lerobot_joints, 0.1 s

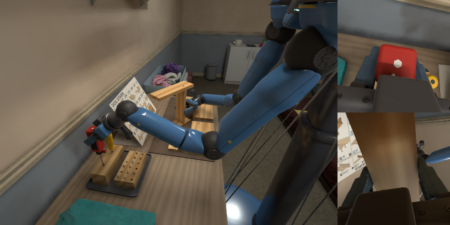R joints 33 10 63 88 -96 73, 508 -229 115, 44 90 -1, -90 44 0, 72. L joints 7 24 90 -2 -65 2, 731 303 232, 75 12 -65, 16 -99 0, 46. Torso joints 712. Base. Camera 254 707 681, 29 -80 -52, -94 -34 0
{"right_j1.pos": 33.0, "right_j2.pos": 9.9, "right_j3.pos": 63.1, "right_j4.pos": 87.8, "right_j5.pos": -96.2, "right_j6.pos": 72.8, "right_grip.pos": 76, "left_j1.pos": 7.2, "left_j2.pos": 24.1, "left_j3.pos": 90.2, "left_j4.pos": -1.5, "left_j5.pos": -64.8, "left_j6.pos": 1.7, "left_grip.pos": 49, "t1.pos": 712.3, "forward.pos": 0.0, "left.pos": 0.0, "turn_left.pos": 0.0}

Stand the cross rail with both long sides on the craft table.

{"right_j1.pos": 32.9, "right_j2.pos": 9.9, "right_j3.pos": 63.2, "right_j4.pos": 87.6, "right_j5.pos": -96.2, "right_j6.pos": 72.9, "right_grip.pos": 66, "left_j1.pos": 7.2, "left_j2.pos": 23.9, "left_j3.pos": 90.2, "left_j4.pos": -1.5, "left_j5.pos": -64.6, "left_j6.pos": 1.6, "left_grip.pos": 39, "t1.pos": 712.3, "forward.pos": 0.0, "left.pos": -0.1, "turn_left.pos": 0.0}
